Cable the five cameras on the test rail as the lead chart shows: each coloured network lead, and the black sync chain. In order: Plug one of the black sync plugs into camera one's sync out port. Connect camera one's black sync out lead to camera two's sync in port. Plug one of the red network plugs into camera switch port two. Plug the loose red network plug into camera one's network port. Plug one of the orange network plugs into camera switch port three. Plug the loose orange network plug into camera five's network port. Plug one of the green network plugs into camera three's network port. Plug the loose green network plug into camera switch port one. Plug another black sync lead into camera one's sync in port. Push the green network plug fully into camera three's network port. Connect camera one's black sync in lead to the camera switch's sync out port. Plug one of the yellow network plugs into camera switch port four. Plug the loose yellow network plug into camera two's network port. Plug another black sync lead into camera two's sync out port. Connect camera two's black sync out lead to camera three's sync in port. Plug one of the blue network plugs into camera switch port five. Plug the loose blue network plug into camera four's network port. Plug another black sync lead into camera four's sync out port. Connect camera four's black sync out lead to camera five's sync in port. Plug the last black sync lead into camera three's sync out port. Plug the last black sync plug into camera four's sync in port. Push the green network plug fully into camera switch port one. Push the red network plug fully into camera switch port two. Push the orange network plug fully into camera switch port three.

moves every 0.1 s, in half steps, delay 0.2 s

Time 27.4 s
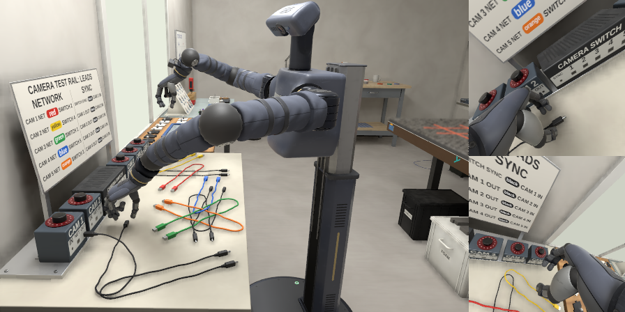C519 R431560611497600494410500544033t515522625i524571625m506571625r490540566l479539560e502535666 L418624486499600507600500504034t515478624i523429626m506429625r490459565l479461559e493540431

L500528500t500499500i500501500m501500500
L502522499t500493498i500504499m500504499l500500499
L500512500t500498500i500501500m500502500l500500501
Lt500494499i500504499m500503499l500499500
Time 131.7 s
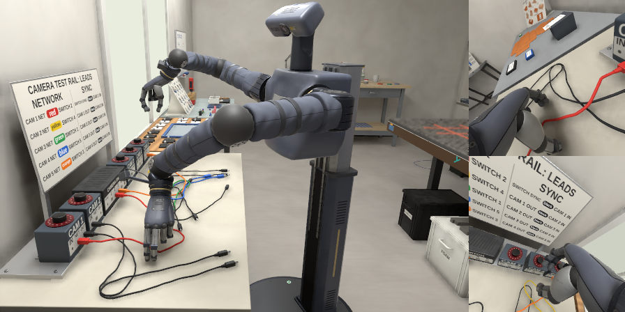C519 R421560587498600494404500529034t515523624i524571625m506571625r490540566l479539560e485525654 L446630453493600499487500599078t515500624i524407625m506407625r490460566l479461559e500542435

L499494507
L499486507
L500480504
L502472504
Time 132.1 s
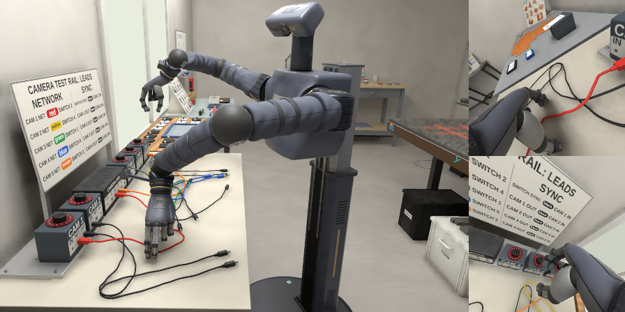C519 R421560587498600494404500529034t515523624i524571625m506571625r490540566l479539560e485525654 L446629455493600499487500599078t515500624i524407625m506407625r490460566l479461559e499541436

L501468502
L500478500
L500492500
hold
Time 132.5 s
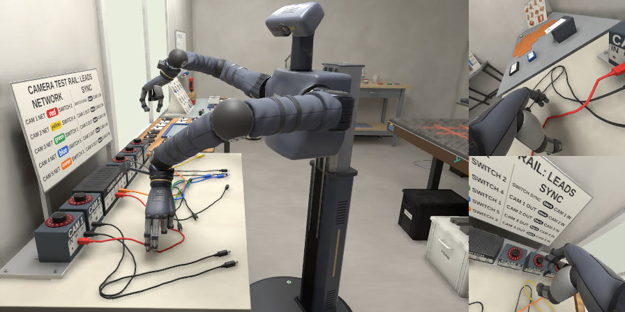C519 R421560587498600494404500529034t515523624i524571625m506571625r490540566l479539560e485525654 L447624456493600499487500599078t515500624i524407625m506407625r490460566l479461559e500538436

hold
R507514476 L500472500500502500500t500495500i500505500m500504500
R517528448 L504440498500506500500t500488500i500512500m500512500
R526542422500498500500 L510414485500514500500t500488500i500512500m500512500
R531550406500496500500 L521408471500524500500t500488500i500512500m500512500
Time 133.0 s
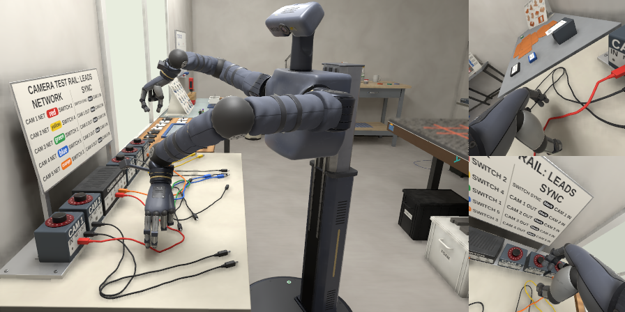C519 R422561585498600493404500529034t515523624i524571625m506571625r490540566l479539560e484524653 L447621456493600499488500599077t515499624i524407625m506407625r490460566l479461559e500536435

R534556398500494500500e443478436 L533412455500532500500t500489500i500512500m500512500
R534558395499494498500e439476421 L542422443500534500500t500490500i500505500m500505500
R535558397499494498500 L546428439500536500500t500498500i500505500m500505500
R535558397500492500500 L546428439500538500500t500498500i500503500m500503500
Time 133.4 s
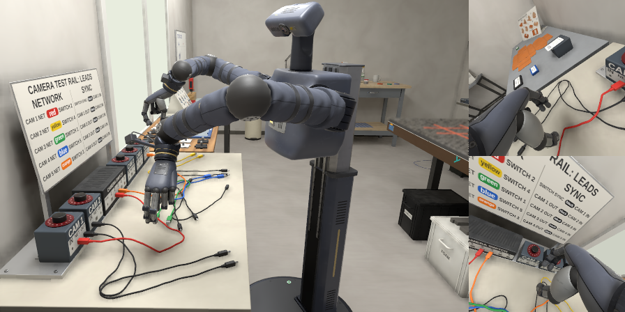C519 R428572566498600494404500526034t515523624i524571625m506571625r490540566l479539560e473520642 L451602450493600500504500600046t515484624i524423625m506423625r490460566l479461559e510524426

R534558398498492501500 L545428440500538500500t500499500i500502500m500502500
R534558398498492501500 L545428440499538498500t501488498i499506499m500506499r500499498l500500498
R534558398500492500500 L546428439499536498500t500498500i500502500m500501500r500499500l500501500e619492456
R534558395500492500500 L546428439500534500500t501490498i499505499m500505499r500500499l500500499
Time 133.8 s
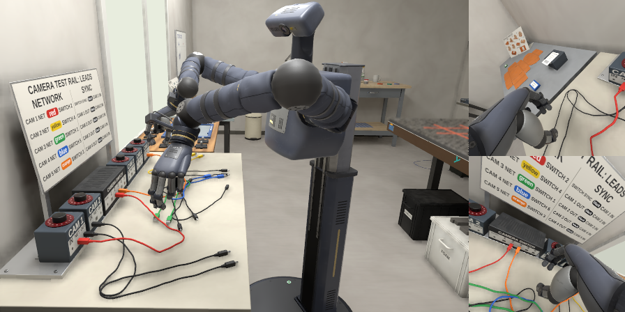C519 R435585544499600493402500521034t515523624i524571625m506571625r490540566l479539560e460519621 L460586437492600502531500595037t515480624i524428625m506428625r490460566l479461559e533516411

R533558396498494501500 L546430439500530500500t500504501i500498501m500498501r500500501l500500501
R534558398497494499500e484528386 L544432442500524500500
R534558400498494501500e493532386 L539440450499514498500r500500501
R532558403500494500500 L530450459499506498500m500499500
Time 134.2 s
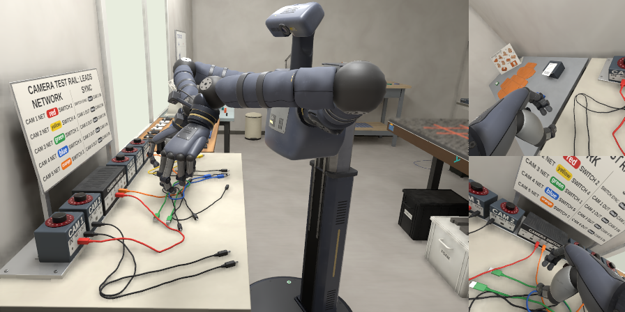C519 R443598522499600493401500516034t515523624i524571625m506571625r490540566l479539560e452525596 L470571424493600504554500584025t516472623i523432625m506432625r490460565l479461559e558517403

R525562420500494500500 L517470477
R519566442
R511562469
R502554492
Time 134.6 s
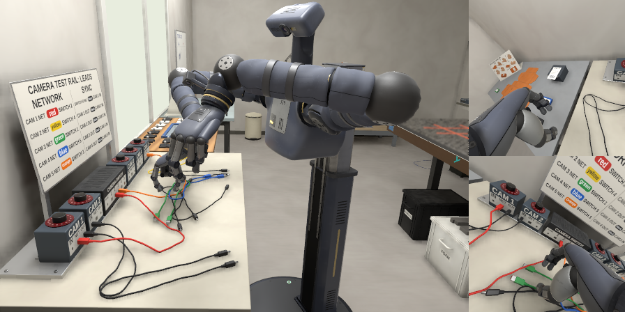C519 R450610501499600494401500512034t515523624i524571625m506571625r490540566l479539560e452533573 L477561415494600504560500580033t515477625i523429626m506429626r490460566l478461559e569521401

R499540503
R500526500 L502500499
R502514499 L502500499
hold
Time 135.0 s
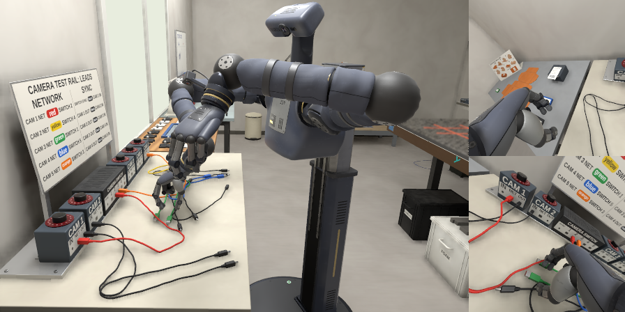C519 R451622497499600493401500511034t515523624i524571625m506571625r490540566l479539560e453541567 L477561416494600504560500580033t515477625i523429626m506429625r490460566l478461559e569521401

hold
R499498503 L499500503
R496500502500498500500t500504500i500497500m500496500
R495510498500490500500i500496500m500495500
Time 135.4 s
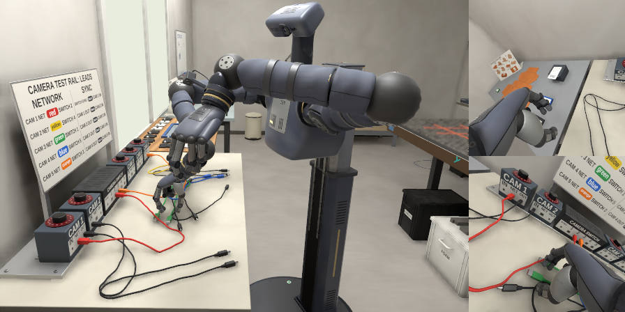C519 R451624497499600493401500511034t515523624i524571625m506571625r490540566l479539560e453542567 L477561415494600504560500580033t515477625i523429626m506429625r490460566l478461559e570521401

R494518497500482500500t500504500i500496500m500495500
R496522497500486500500t500504500i500496500m500496500
R499520498i500499500
R500518500t501513497i499494499m500493498r500501498l500501498
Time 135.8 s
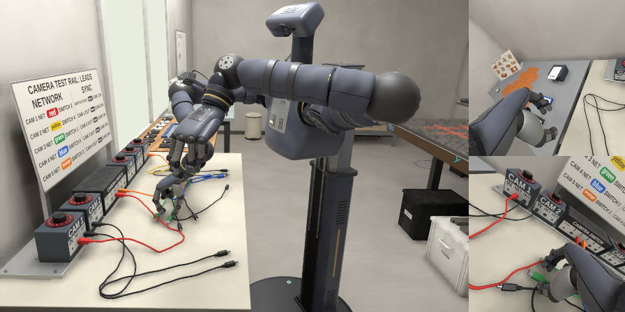C519 R450626497500600493400500504026t515526624i524568625m506567625r490540566l479539560e453542568 L477561415494600504560500580033t515477625i523429626m506429625r490460566l478461559e569521401

R500516500t500502500i500499500m500498500r500501500l500500499
R500514500t501510497i499494499m500495498r500500498l500500498
R500510500t499495502i501501501m500503501r500500501l500500501
R500506500t499495502
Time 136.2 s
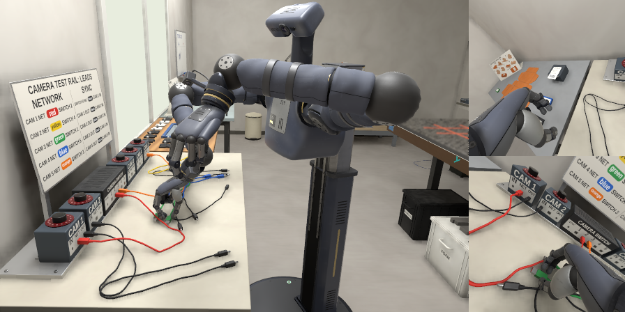C519 R450630497500600493400500502013t516535623i523563625m506561624r490541565l479539559e453545568 L477561415494600504560500580033t515477625i523429626m506429625r490460566l478461559e569521401

Rt499493502m500504501
Ri500501500
Rt500495501m500503501
hold
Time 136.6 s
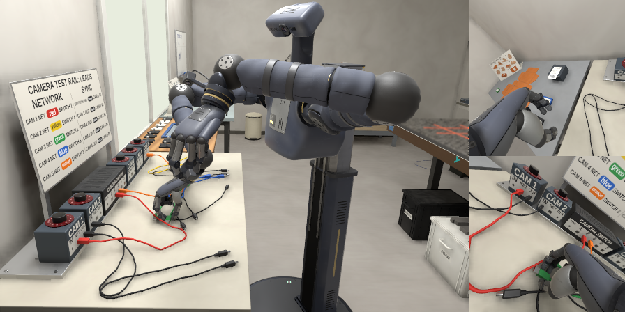C519 R450631497500600493400500502017t515532624i524564626m506563625r490541566l479539559e453545567 L477561416494600504560500580033t515477625i523429626m506429625r490460566l478461559e569521401

Rt500496500
Rt500505500i500495500m500496501
Rt500507499m500496500
Ri500495500m500495500
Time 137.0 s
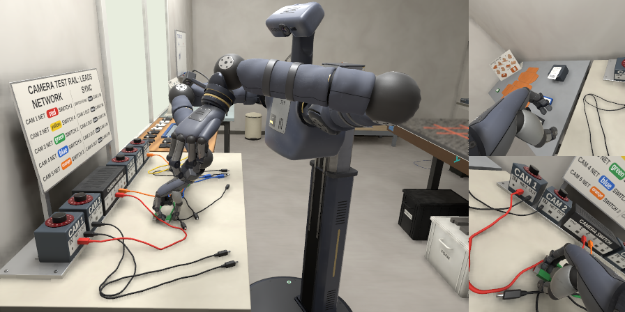C519 R450631496500600493400500502021t515528625i524564625m506564625r490541566l479539559e453545567 L477561416494600504560500580033t515477625i523429626m506429625r490460566l478461559e569521401

Rt501510497i499495498m500495498
Rt502518494i498491497m499492497r500500497l500500497
Rt502520493i498491496m499492496l501500497
R501496502t502520493i498490497m499491497
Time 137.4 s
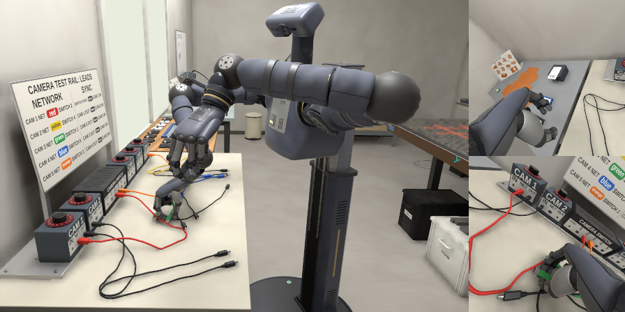C519 R450631497500600493400500502011t515534624i524560625m506560625r490541566l479539559e453545567 L477561416494600504560500580033t515477625i523429626m506429625r490460566l478461559e569521401

R501476502r500500497l501501498
R498450501500504500500t502518493l501500498
R499424503500514500500t502517494i499491497m500492496r500500497l500500498
R499410510500524500500t502515495i499492497m500493497r500500497l500500498
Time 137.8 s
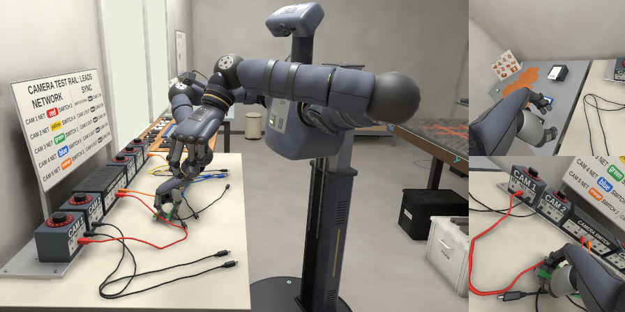C519 R450628497500600493400500502009t515535624i523559625m506559625r490541562l479540556e453544568 L477561415494600504560500580033t515477625i523429626m506429625r490460566l478461559e569521401

R493408529500532500500t502513496m500494497l500500498
R485416549500538500500t502512496i499493498r500501497l500501498
R480428563499542498500i499494498m500495497l500501498
R477442571499544498500t501511496
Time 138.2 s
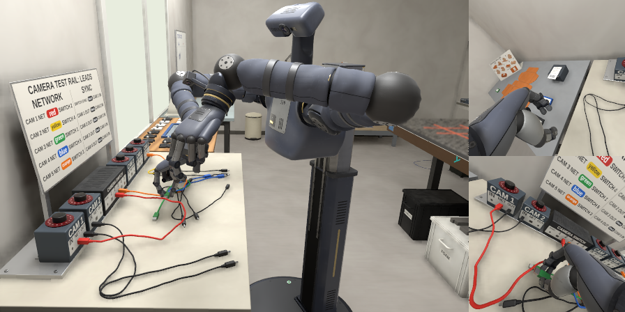C519 R449610501498600493402500522010t515535624i523559625m506560625r490540559l479540553e452535570 L477561415494600504560500580033t515477625i523429626m506429625r490460566l478461559e569521401

R477458580502546499500m500495498r499501499l500501499
R475472584502546499500t501512496r499501499l500501499e502464546
R473482585502546499500t502514495i499493497m500494497e504464546
R474488587502548499500t502516495i499492497m500493497r500501499e508460544
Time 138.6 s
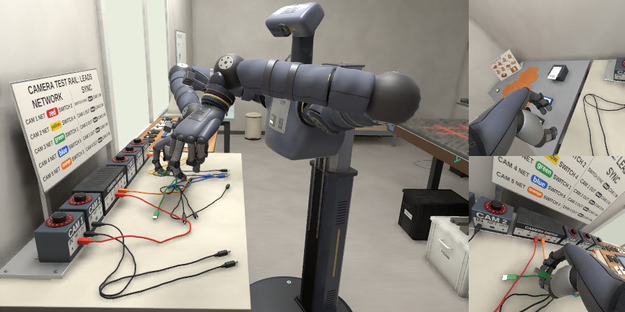C519 R443598519496600493417501555010t514535624i523559625m506560625r490542557l478541551e452526583 L477561416494600504560500580033t515477625i523429626m506429625r490460566l478461559e569521401

R475496588502548499500e507472546
R475500588502548499500t502517494i499491497m499492496e504490550
R473504589502546499500
R472508588500546500500
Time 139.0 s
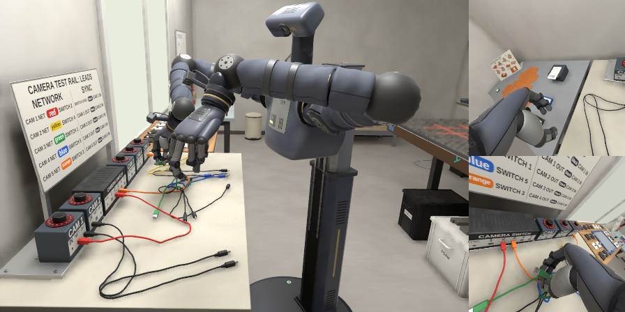C519 R438596535495600495438501578010t515535624i523559625m507560625r490543556l478542551e453520591 L477561415494600504560500580033t515477625i523429626m506429625r490460566l478461559e569521401

R472516588502546499500t502516494m500493497
R474526587503544501500
R477542583503542501500
R476554574500538500500
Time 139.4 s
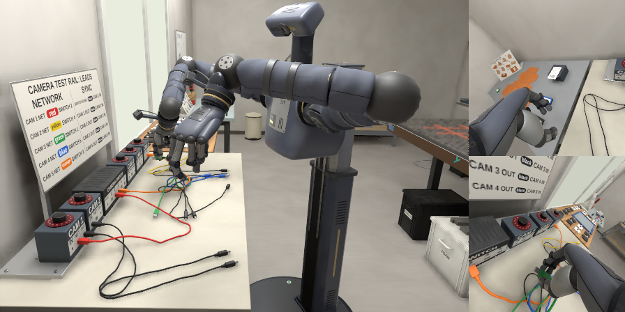C519 R432599554494600497468501595010t515535624i524559625m506559625r490543556l478542551e454523603 L477561416494600504560500580033t515477625i523429626m506429625r490460566l478461559e569521401

R477560562500532500500
R474558548500526500500
R469550526500516500500
R465534510500508500500
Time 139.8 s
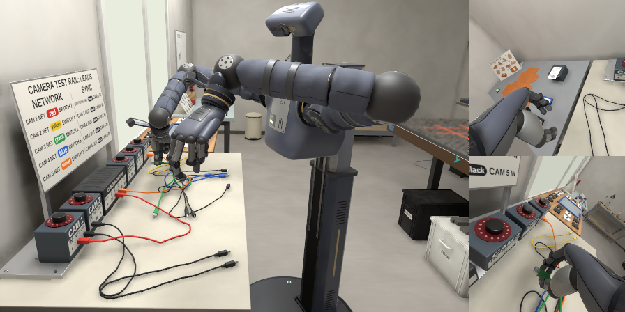C519 R427611570493600499495500600010t516535624i524560625m506559624r490543556l478542551e454530612 L477561416494600504560500580033t515477625i523429626m506429625r490460566l478461559e569521401

R469518501t500516494
R477506499501500502500
R488500499
hold
